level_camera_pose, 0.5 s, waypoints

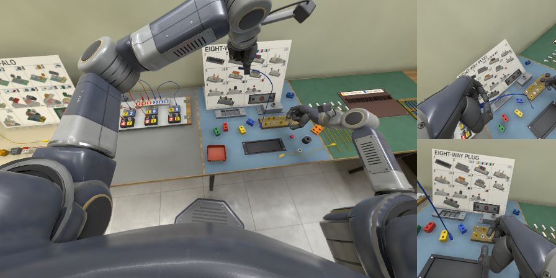R 353 530 388, -50 87 4, 9 0 100, 12, tips 17 28 107, 17 67 108, 7 43 74, -10 40 67, -21 39 59. L 118 289 410, 17 99 -2, -11 0 -99, 0, tips 18 -37 106, 20 -52 108, 6 -45 63, -10 -43 56, -22 -42 51. Base. Camera 664, 0 87 49, 100 0 0
R588632347450587504509500600012t500500500i500500500m500500500r500500500l500500500 L530572352517599498489500401000t500500500i500500500m500500500r500500500l500500500 B500500500

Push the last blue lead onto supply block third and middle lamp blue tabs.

R588633347451587504509500600013t500499500r499500500 L530570352517599498490500400000t500495498i501506496l501501501
